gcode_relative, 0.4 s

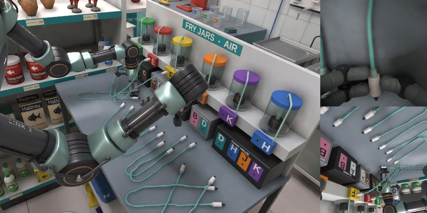R 556 -42 1071, 9 66 -75, -99 14 0, 126, tips 0 -75 146, 12 74 147, -12 74 147. L 565 379 850, 8 -4 -100, 27 96 -2, 10, tips 0 15 129, 12 -12 130, -12 -11 131. Base. Camera 295 -604 1516, 32 74 -59, 94 -34 7

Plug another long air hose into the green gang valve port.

T1 G91 G1 X0.3 Y0.0 Z-0.2
T2 G91 G1 X-0.5 Y7.9 Z13.1 A0.9 B0.1 C1.7 S0.0
T2 M100 (thumb) 0.0 -14.3 -9.3
T2 M100 (index) 0.0 11.8 -6.6
T2 M100 (middle) 0.0 11.9 -6.5
